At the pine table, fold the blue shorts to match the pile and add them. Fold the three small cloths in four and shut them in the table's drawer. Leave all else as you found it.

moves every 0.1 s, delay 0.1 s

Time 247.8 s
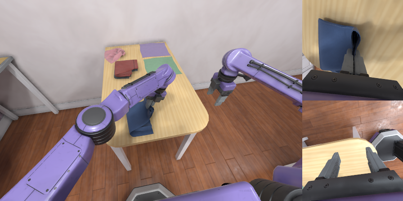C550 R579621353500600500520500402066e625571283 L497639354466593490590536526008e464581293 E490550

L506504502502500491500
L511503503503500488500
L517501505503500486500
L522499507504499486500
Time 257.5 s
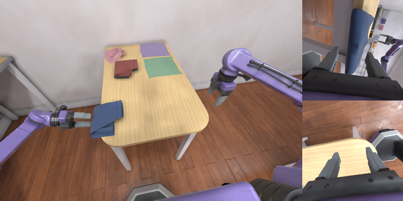C550 R579621353500600500520500402066e625571283 L423646336592535519534406506069e376604245 E490550

L523502504
L514501503
hold
hold
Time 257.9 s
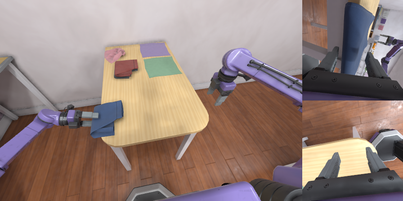C550 R579621353500600500520500402066e625571283 L431647337592535519534406506069e377606246 E490550

hold
hold
L500500500500500500480
hold
hold
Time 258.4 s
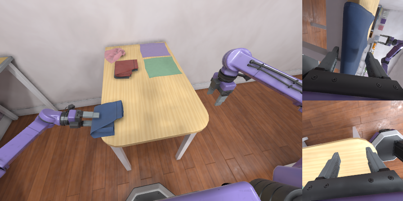C550 R579621353500600500520500402066e625571283 L431647338592535519534406506060e377606246 E490550

hold
L500500500500500500478
hold
hold
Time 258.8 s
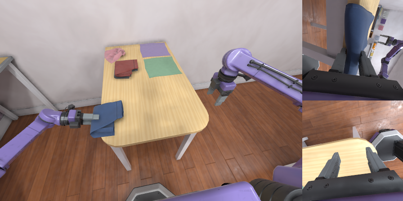C550 R579621353500600500520500402066e625571283 L431647338592535519534406506026e378606246 E490550

L500500500500500500497
hold
hold
L500499499501500500490
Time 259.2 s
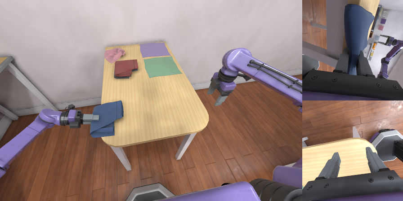C550 R579621353500600500520500402066e625571283 L431647338592535519534406506024e378606246 E490550

L500499499501500500490
L500500499500500500492
L500500500500500500492
L500500500500500500494
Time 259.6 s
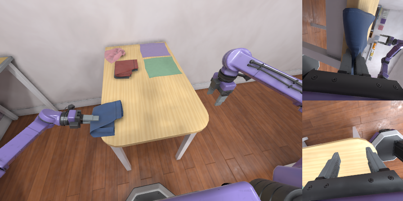C550 R579621353500600500520500402066e625571283 L431646337592534519534406505012e377606246 E490550

L500500500500500500494
L500500500500500500494
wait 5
L501492500
L502482501
L503468501
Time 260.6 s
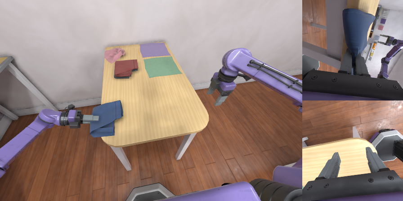C550 R579621353500600500520500402066e625571283 L431646338592534519534406506011e377606246 E490550

L504458501
L505450501
L506448501
L507446501
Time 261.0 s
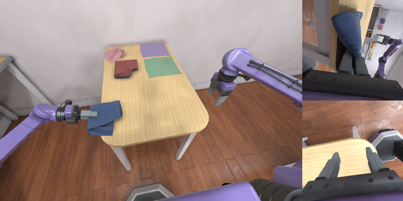C550 R579621353500600500520500402066e625571283 L432635338592535519534406506011e375602245 E490550

L508447500
L508446500
L508448500
L507455500
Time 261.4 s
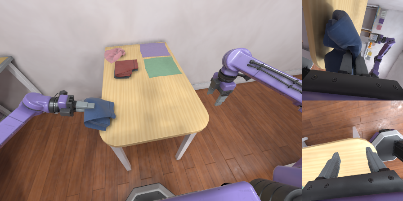C550 R579621353500600500520500402066e625571283 L435618338592535519534406506011e373596244 E490550

L506464500
L504478500
hold
L501496500
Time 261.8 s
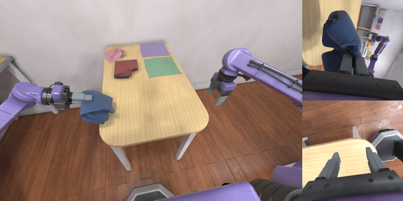C550 R579621353500600500520500402066e625571283 L436606338592535519534406506011e373593245 E490550

hold
hold
hold
hold
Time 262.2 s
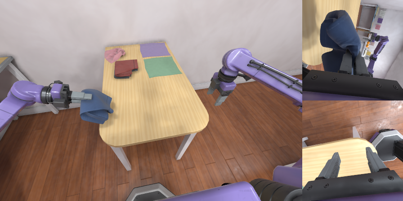C550 R579621353500600500520500402066e625571283 L437605338592535519534406506011e373593245 E490550

hold
hold
hold
hold
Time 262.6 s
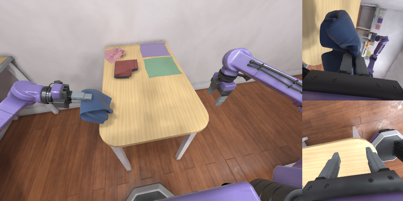C550 R579621353500600500520500402066e625571283 L437605338592535519534406506011e373593245 E490550

hold
hold
hold
hold
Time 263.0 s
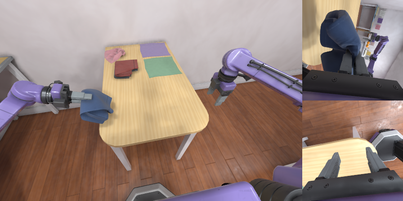C550 R579621353500600500520500402066e625571283 L437605338592535519534406506011e373593245 E490550

hold
hold
hold
hold
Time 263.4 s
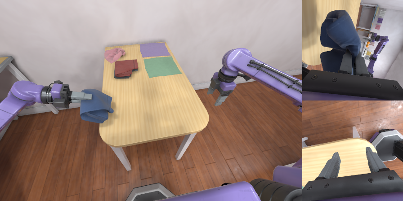C550 R579621353500600500520500402066e625571283 L437605338592535519534406506011e373593245 E490550

hold
hold
hold
hold
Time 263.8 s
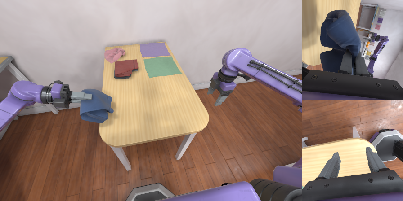C550 R579621353500600500520500402066e625571283 L437605338592535519534406506011e373593245 E490550

hold
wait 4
B495500500
B484500500
B468500500
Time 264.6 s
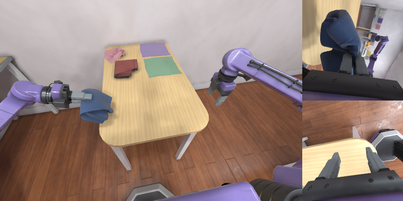C550 R579621353500600500520500402066e625571283 L437605338592535519534406506011e373592245 E490550

B454500501
B444500501
B438500501
B436500501
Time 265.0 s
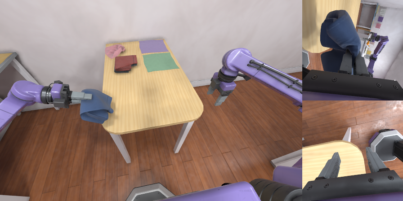C550 R579621353500600500520500402066e624571286 L437605338592535519534406506011e372593249 E490550

B438500501
B445500500
B455500500
B468500500
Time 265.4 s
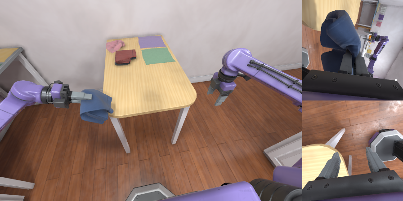C550 R579621354500600500520500402066e624571286 L437604339592535519534406505011e372593249 E490550

B483500500
hold
hold
hold
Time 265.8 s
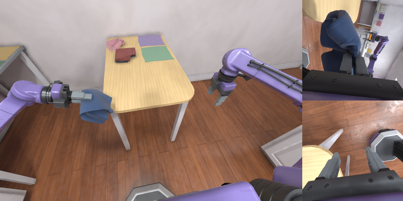C550 R579621353500600500520500402066e625571283 L437605338592535519534406506011e373593245 E490550

hold
hold
hold
hold
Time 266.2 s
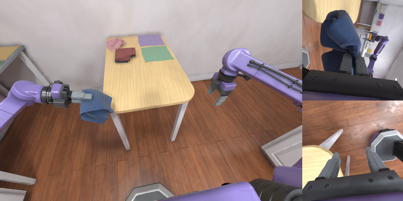C550 R579621353500600500520500402066e625571283 L437605338592535519534406505011e373593246 E490550

hold
hold
hold
hold
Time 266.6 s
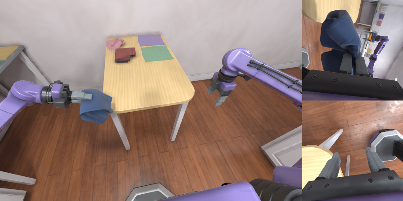C550 R579621353500600500520500402066e625571283 L437605338592535519534406506011e373593245 E490550

hold
hold
hold
hold
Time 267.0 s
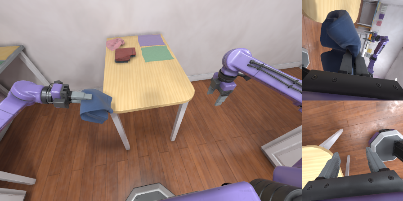C550 R579621353500600500520500402066e625571283 L437605338592535519534406506011e373593245 E490550

hold
Re499493500
Re499487499
Re498481499
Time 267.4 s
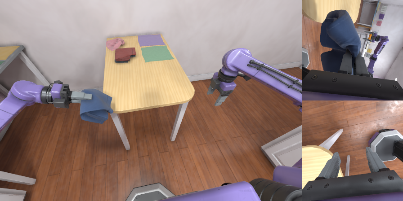C550 R579621353500600500520500402066e625570283 L437605338592535519534406506011e373593245 E490550

Re497478499
R499500500e496477499
Re495474498
Re494472498
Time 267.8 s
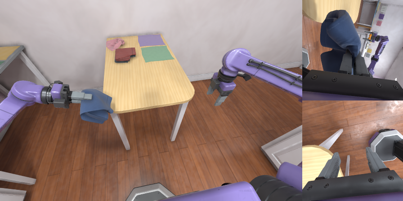C550 R579621353500600500520500402066e624564283 L437605338592535519534406506011e373593245 E490550

Re492469498
Re489466498
Re485462499
Re481459499
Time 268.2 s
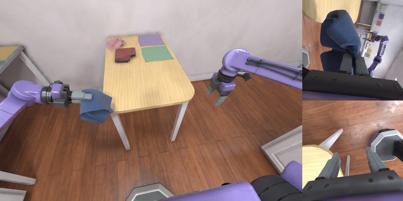C550 R578621353500600500520500402066e622555282 L437605338592535519534406506011e373593245 E490550

Re477456499
Re473456499
Re468456500
R500499500e464458501
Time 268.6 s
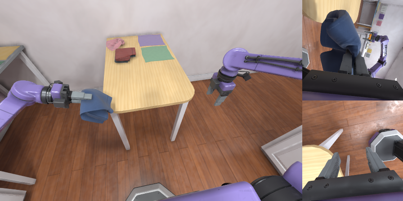C550 R579621353500600500520500402066e615542282 L437605338592535519534406506011e373593245 E490550

Re461460502
Re458463503
Re456467504
R501499500e454471504
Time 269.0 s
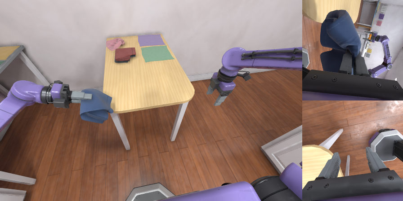C550 R579621353501600500520500402066e603529282 L437605338592535519534406506011e373593245 E490550

Re453475505
Re452479505
Re452483506
R499499501501500501500e452487506
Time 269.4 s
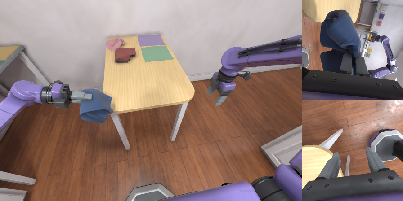C550 R579621353501600500520499402066e588520284 L437605338592535519534406506011e373593245 E490550

R496502500504500501500e464490503
R493507500507500502500e478492498
R487514499513500502500e492493492
R481520498518500503500
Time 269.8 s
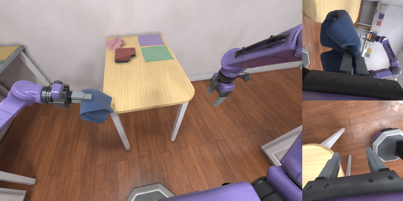C550 R578622353499600504520504402066e576516285 L437605338592535519534406506011e373593245 E490550

R476523497521500504500
R473524496523500504500
R472524496524500505500
R472524496524500505500
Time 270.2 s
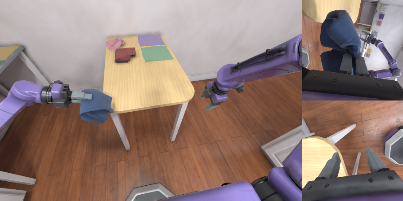C550 R570630353495596526519526405066e576515282 L437605338592535519534406506011e373593245 E490550

R471524497524500505500
R471524497524501504500
R470523497524501504500
R470523496524501504500
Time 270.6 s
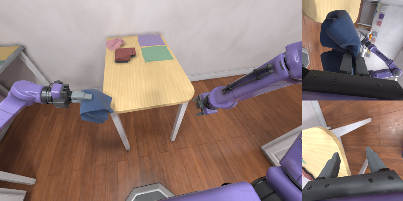C550 R561637351490586550517551416066e574516284 L437605338592535519534406506011e373593245 E490550

R469523496524500505500e487527538
R469523495524500505500e484535543
R469523495525500505500e479543547
R468522495525500505500e469551547
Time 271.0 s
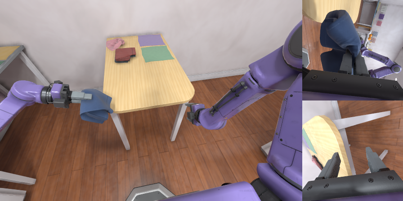C550 R551645350486570570514571431066e569523295 L437605338592535519534406506011e373593245 E490550

R467522495525500504500e461559545
R467522494525500504500
R466522493524500505500
R466522492524500505500
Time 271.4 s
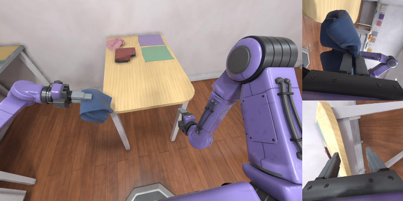C550 R540652348483548586511588453066e558540309 L437605338592535519534406506011e373593245 E490550

R464522492524500505500e443573512
R464522491524500505500e448573504
R468519491522501505500e462564500
R474516492518501504500e471552496
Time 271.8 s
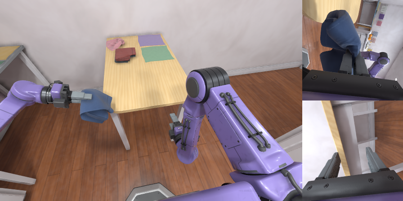C550 R529659346480524595505597477066e540562315 L437605338592535519534406506011e373593245 E490550

R483510494e481532495
R492505497506500501500
R497501499
hold
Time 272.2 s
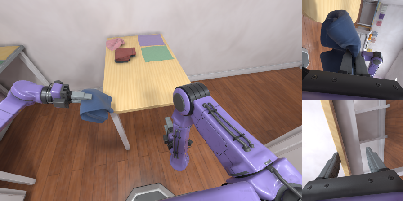C550 R523663344481511597502599489066e532576314 L437605338592535519534406506011e373593245 E490550

hold
hold
hold
hold
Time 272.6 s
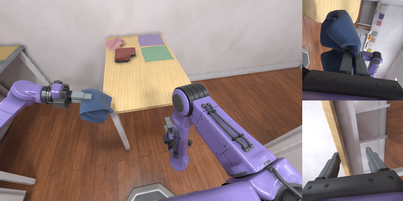C550 R523663344480511597502599490066e531576313 L437604338592535519534406506011e373593245 E490550

hold
hold
hold
hold
